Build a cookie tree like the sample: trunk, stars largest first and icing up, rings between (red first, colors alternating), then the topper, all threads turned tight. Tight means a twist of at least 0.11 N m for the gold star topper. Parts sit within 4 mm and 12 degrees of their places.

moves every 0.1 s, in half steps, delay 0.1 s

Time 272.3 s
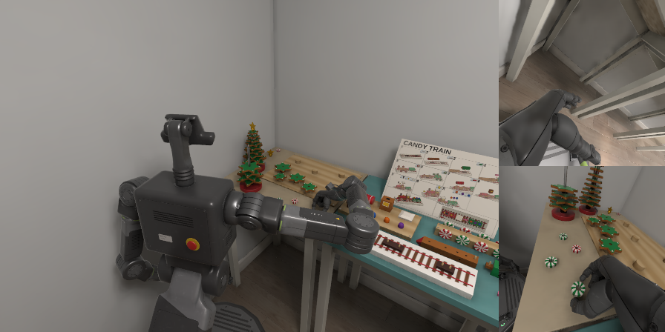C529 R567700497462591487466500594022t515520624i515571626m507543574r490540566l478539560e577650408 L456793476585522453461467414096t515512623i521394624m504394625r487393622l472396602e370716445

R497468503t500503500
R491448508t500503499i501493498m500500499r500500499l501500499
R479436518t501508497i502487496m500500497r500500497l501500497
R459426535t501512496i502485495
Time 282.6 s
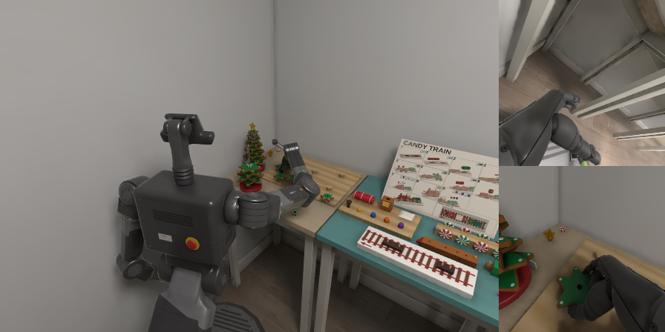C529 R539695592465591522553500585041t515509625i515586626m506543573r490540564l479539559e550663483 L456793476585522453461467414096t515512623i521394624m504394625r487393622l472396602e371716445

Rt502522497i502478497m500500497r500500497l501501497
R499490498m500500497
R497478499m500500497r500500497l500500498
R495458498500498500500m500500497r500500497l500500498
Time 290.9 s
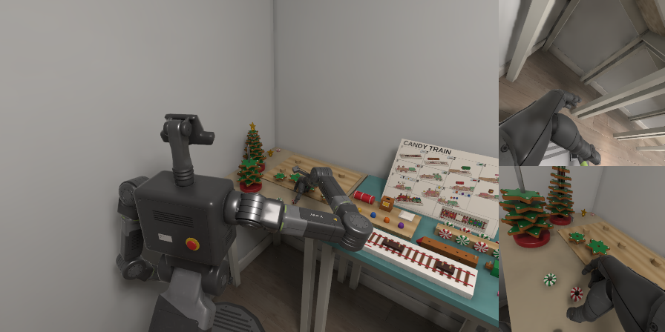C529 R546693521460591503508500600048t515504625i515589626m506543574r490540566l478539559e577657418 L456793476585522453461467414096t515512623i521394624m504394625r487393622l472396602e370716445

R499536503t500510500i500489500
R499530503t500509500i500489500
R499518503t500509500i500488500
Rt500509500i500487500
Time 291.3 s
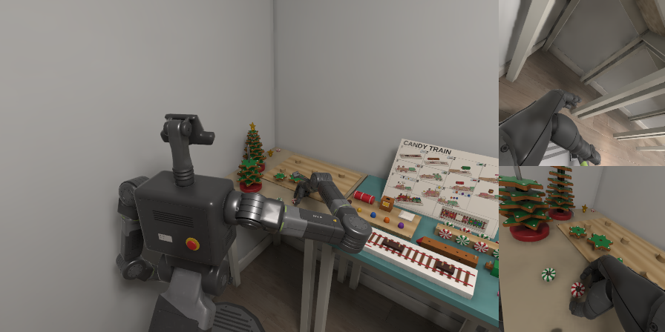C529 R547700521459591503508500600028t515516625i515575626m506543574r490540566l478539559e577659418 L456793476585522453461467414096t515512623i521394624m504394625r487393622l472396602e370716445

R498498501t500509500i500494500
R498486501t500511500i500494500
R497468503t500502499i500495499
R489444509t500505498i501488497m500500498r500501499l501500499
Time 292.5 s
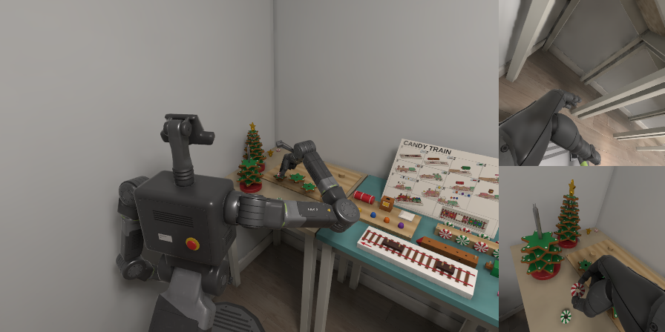C529 R528666533458591503508500600014t515524624i515563626m506544567r490540560l479540554e575660442 L456793476585522453461467414096t515512623i521394624m504394625r487393622l472396602e370716445

R430408550
R428410551m500500497l500501498
R428412551
R425416552502500499500m500501498r499501499l500501499
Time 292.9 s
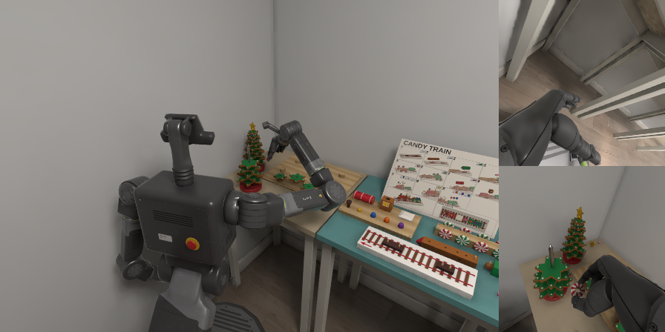C529 R515649543459591503508500600014t515524624i515563626m507544564r491541557l479540552e568654463 L456793476586522453461467414096t515512623i521394624m504394625r487393622l472396602e371716445

R421424554e447438584
R417444555
R418464553r500501499l500501500
R437490540
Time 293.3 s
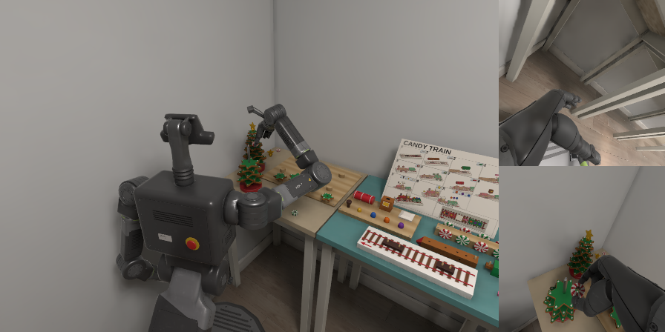C529 R498635555459591503508500600014t515524624i515563626m507545563r490542556l478541551e555642483 L456793476586522453461467414096t515512623i521394624m504394625r487393622l472396602e371716445

R463506525
R487510510502500499500
hold
hold
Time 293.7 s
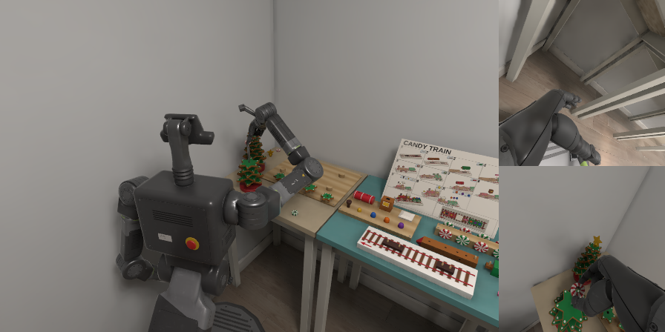C529 R493636558459591503508500600014t515524624i515563626m507545563r490542556l478542551e552641486 L456793476586522453461467414096t515512623i521394624m504394625r487393622l472396602e370716445

R500500500500500500500
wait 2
R501502502
R501506502
R501514502
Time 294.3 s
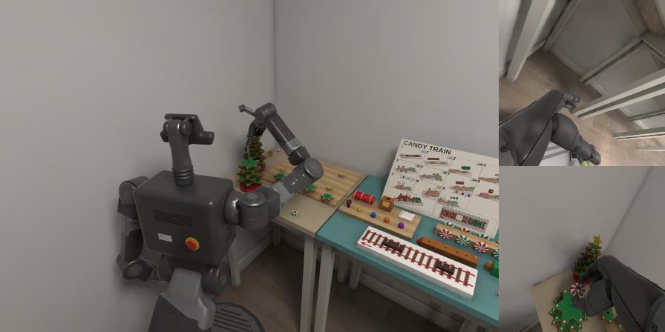C529 R493637558459591503508500600014t515524624i515563626m507545563r490542556l478542551e552642486 L456793476585522453461467414096t515512623i521394624m504394625r487393622l472396602e370716445

R500520500
R500524500
R500526500
R500530500
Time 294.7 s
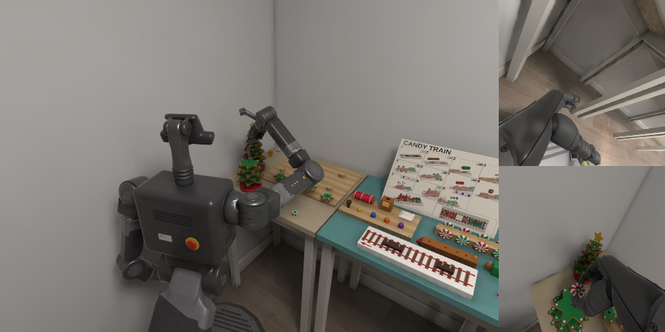C529 R493641559459591503508500600014t515524624i515563626m507545563r490542556l478542551e552644485 L456793476585522453461467414096t515512623i521394624m504394625r487393622l472396602e370716445

R500544500
R500568500
R500580500
R500582500
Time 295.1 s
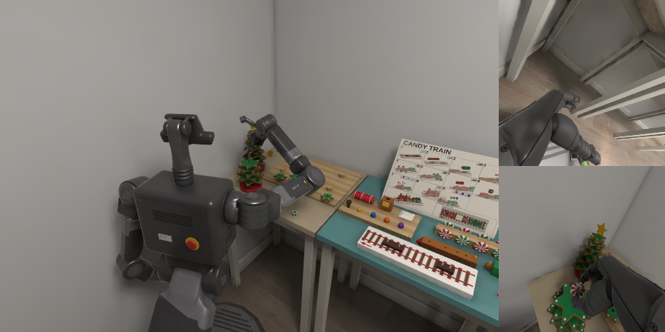C529 R493651559459591503508500600015t515524624i515563626m507545563r490542556l478542551e554650483 L456793476585522453461467414096t515512623i521394624m504394625r487393622l472396602e370716445

R498562501
R498542501
R499518498t501514497r500501500
R500508500
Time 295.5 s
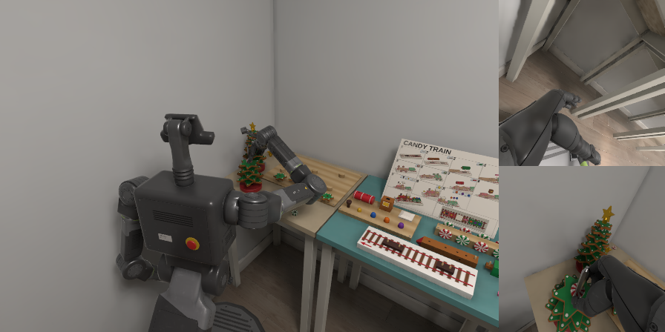C529 R493662559459591503508500600015t515524624i515563626m507545563r490542556l478542551e555658480 L456793476585522453461467414096t515512623i521394624m504394625r487393622l472396602e370716445

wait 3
R500502500t500507499i501492498
Rt500499500i500499500
Ri500501500
R500498500t500499500i500502500
R500488500t500498500i500502500
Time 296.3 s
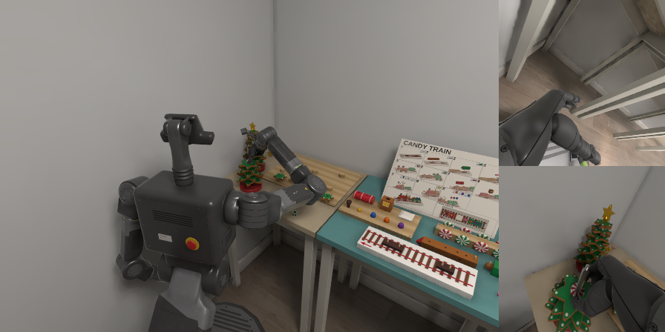C529 R493663559459591504508500600017t515522625i515564626m507545563r490543556l478542551e555658479 L456793476585522453461467414096t515512623i521394624m504394625r487393622l472396602e370716445

R500476500t500497500i500503500
R507468501t500492500i500510500m500499504r500498503l501498502
R520472502500498500500t500488500i500515500r500499503l500499503
R550488505500496500500t500485500i500518500m500500506r500498507l501498506
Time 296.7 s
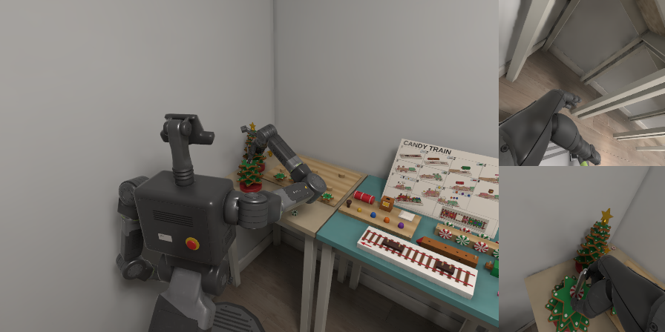C529 R494659559459591503508500600022t515519625i515569626m507544564r490543557l478541552e555656480 L456793476586522453461467414096t515512623i521394624m504394625r487393622l472396602e370716445

R578506508500492500500t500484500i500518500m500500506r500499505
R597522508498488501500t500483500i500517500m500500506r500500504l500500503
R606534509498486501500t500483498i500516498m500500505r500500502l500500502
R606542509500484500500i500512498r500500502l500500502e527510462
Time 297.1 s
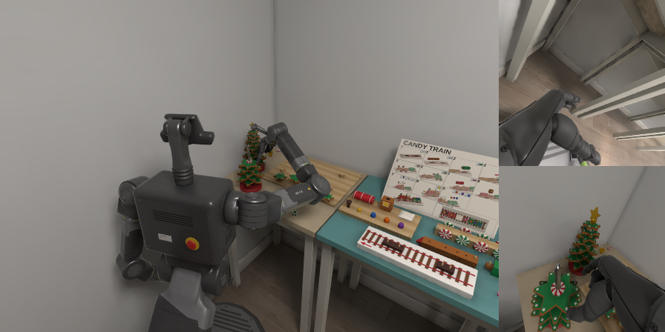C529 R507660560459591501503500600054t515499625i515592626m507544572r490541563l479539557e559656476 L456793476585522453461467414096t515512623i521394624m504394625r487393622l472396602e370716445

R602548508502482499500t500495499
R602552508500480500500t500499500r500499501
R600554509500482500500
R598556510500482500500
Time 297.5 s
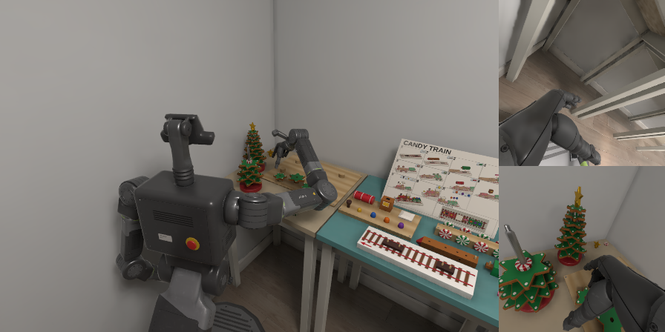C529 R527669561459591496491500600071t515488623i515604624m507544574r490541565l479539559e563659470 L456793476585522453461467414096t515512623i521394624m504394625r487393622l472396602e370716445

R595556509501484497500
R590554507501484497500
R581550506502486499500
R556544504500490500500
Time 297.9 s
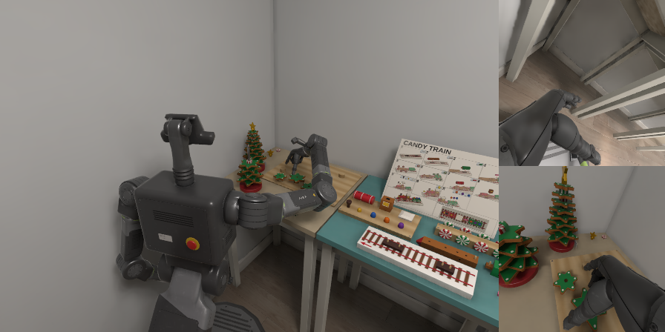C529 R546680562460591492479500598070t515489623i515604624m507544574r490540566l479539559e562660470 L456793476585522453461467414096t515512623i521394624m504394625r487393622l472396602e370716445

R529534503
R509518500
hold
hold
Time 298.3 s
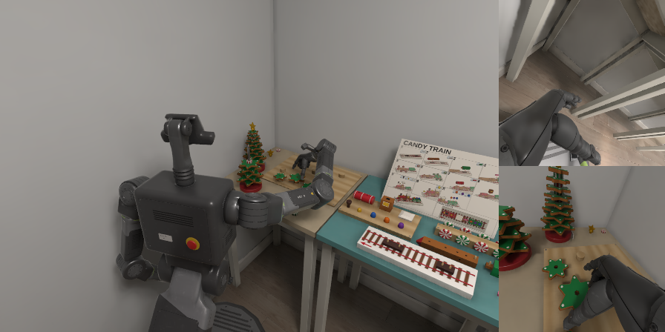C529 R554687563460591490475500597070t515489623i515604624m507544574r490540566l479539559e560659473 L456793476585522453461467414096t515512623i521394624m504394625r487393622l472396602e370716445

hold
hold
hold
R497498499
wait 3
R498508501t500505501i500495501
R498520501t500511501i500489501
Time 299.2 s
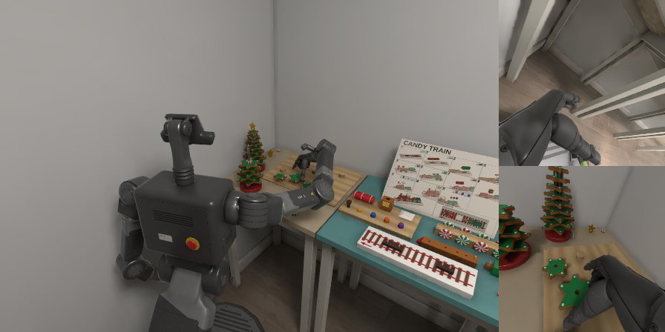C529 R554687563460591490475500597070t515489623i515604624m507544574r490540566l479539559e560660473 L456793476585522453461467414096t515512623i521394624m504394625r487393622l472396602e370716445

R498530501t500512501i500488501
R500530500t500511500i500488500
R499524498t500510500i500488500
R497516499t500510500i500489500
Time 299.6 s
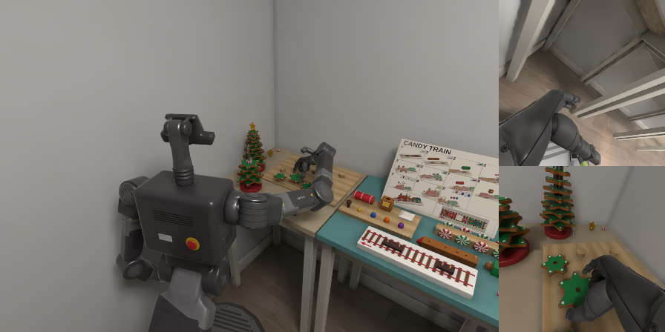C529 R555692563460591490475500597050t515502625i515590626m507544574r490540566l479539559e560662473 L456793476585522453461467414096t515512623i521394624m504394625r487393622l472396602e370716445

Rt500511500i500495500
R498498501i500499500
R498486501t500505500i501492500m500500499
R498470501t500511499i501482498m500500497r500500497l500500497
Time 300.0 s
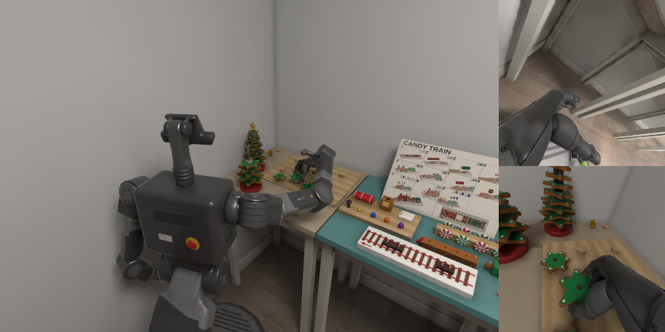C529 R555694563460591490475500597037t515512625i515584625m507544574r490540566l479539559e560662472 L456793476585522453461467414096t515512623i521394624m504394625r487393622l472396602e370716445

R491444500t501517498i502475496l501500497
R480426500501502497500t501520497i502479496m500500497r500500497e512472497
R462410499501504497500t501523497i502478496m500500497r500500497l501501498e515470494
R448402496500508500500m500500497l500500498
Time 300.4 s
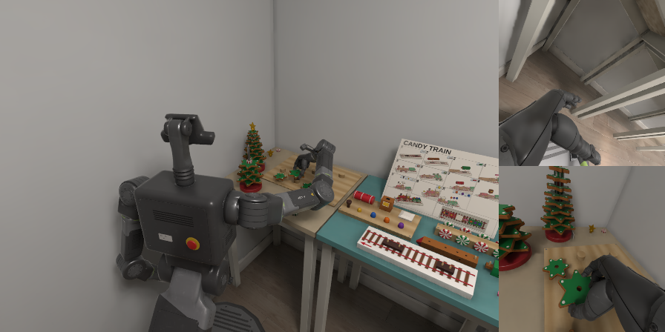C529 R553686563461591490476500597037t515510625i515579625m507544571r490540563l479539557e561659472 L456793476585522453461467414096t515512623i521394624m504394625r487393622l472396602e370716445

R435400496500508500500m500500497r500500497l500500498
R431400497500510500500t502523497m500500497r500500497l500500498
R428404494500510500500
R423406494500510500500m500500497r500501498l500501498
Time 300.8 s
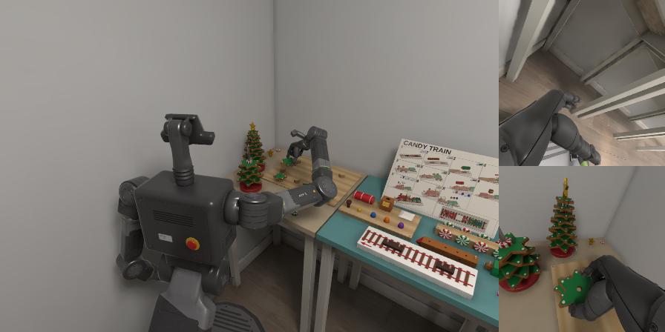C529 R542667562461592493481500598036t515510625i514579625m507544567r490540559l479540554e563654472 L456793476585522453461467414096t515512623i521394624m504394625r487393622l472396602e370716445

R419412489500510500500
R415416489500512500500i503478496m500500497l500501498
R412418488498518501500t501523497m500501498r499501499
R410422489498524501500
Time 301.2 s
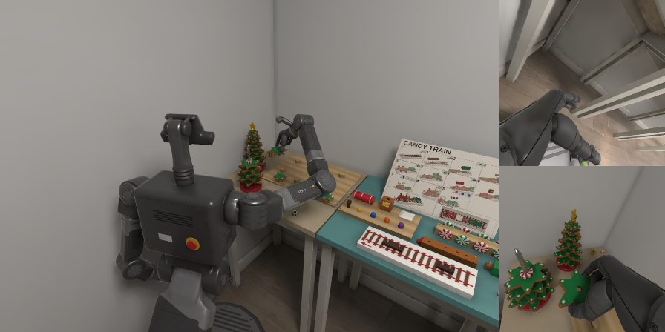C529 R525648561461592496490500600036t515510625i515579625m507544564r491541557l478541552e561647476 L456793476585522453461467414096t515512623i521394624m504394625r487393622l472396602e370716445

R404432489501528502500e483460525
R397446488501530502500r500501499l500501500
R396468491501528502500
R400488491498522501500
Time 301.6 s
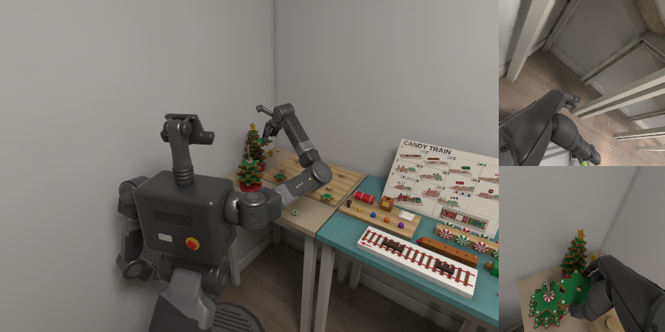C529 R509637559460592503506500600037t515510625i515579625m507545563r490541557l478542551e558641480 L456793476585522453461467414096t515512623i521394624m504394625r487393622l472396602e371716445

R425506493498514501500
R457514497500508500500
R484512498
hold
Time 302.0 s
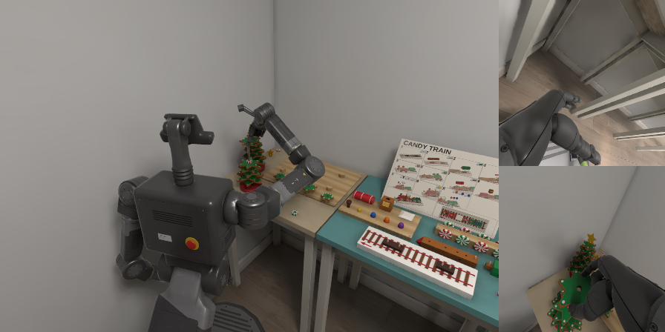C529 R493637558460592507518500598037t515510625i515579625m507545563r490542556l478542551e553640485 L456793476586522453461467414096t515512623i521394624m504394625r487393622l472396602e371716445

hold
hold
R498498501497500497500
R499500503495502493500
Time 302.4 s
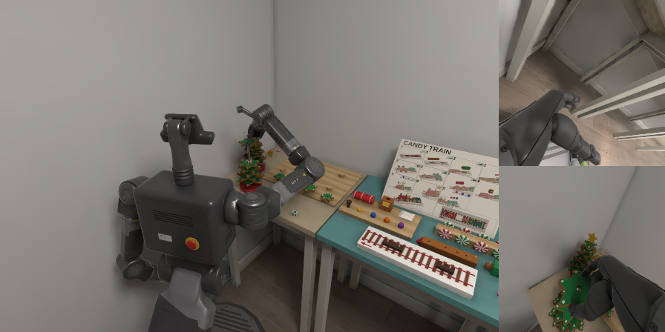C529 R493637558461592507518500598037t515510625i515579625m507545563r490542556l478542551e553640485 L456793476585522453461467414096t515512623i521394624m504394625r487393622l472396602e371716445

R497506503
R498514501
R500522500
R502524499
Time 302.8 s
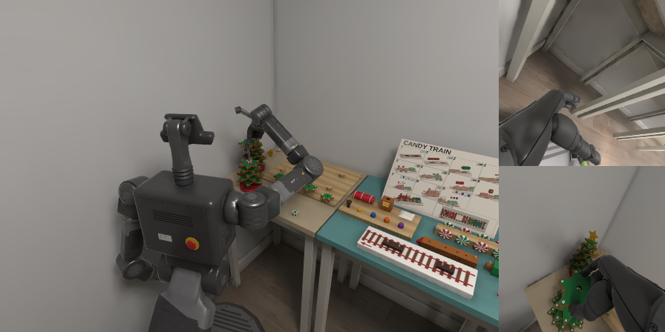C529 R493639558463593506519502598037t515510625i515579625m507545563r490542556l478542551e552640486 L456793476586522453461467414096t515512623i521394624m504394625r487393622l472396602e371716445

R502526499
R500530500
R500548500
R500566500
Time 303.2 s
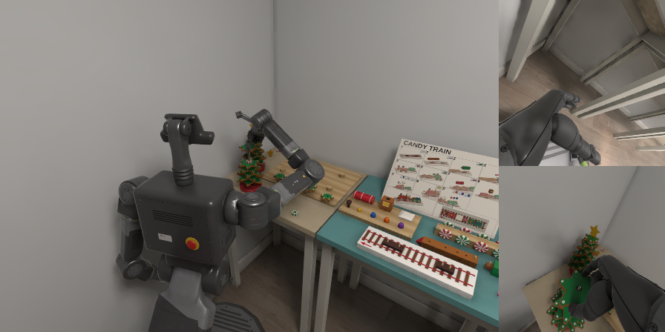C529 R493645558463593506519501598037t515510625i515579625m507545563r490542556l478542551e553643485 L456793476585522453461467414096t515512623i521394624m504394625r487393622l472396602e371716445

R500572500
R500562500e511530484
R499544498
R499526498
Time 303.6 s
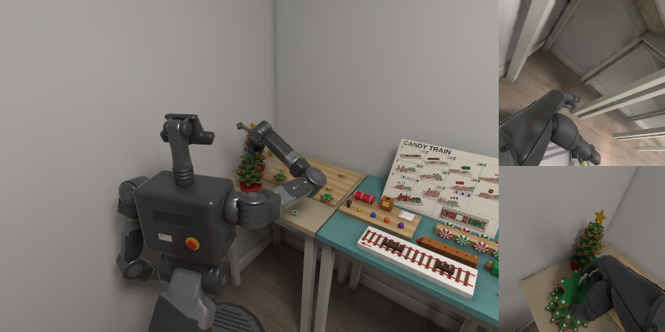C529 R493658558463593506519502598037t515510625i515579625m507545563r490542556l478542551e555651482 L456793476586522453461467414096t515512623i521394624m504394625r487393622l472396602e370716445

R500510500
hold
R500500500
hold
hold
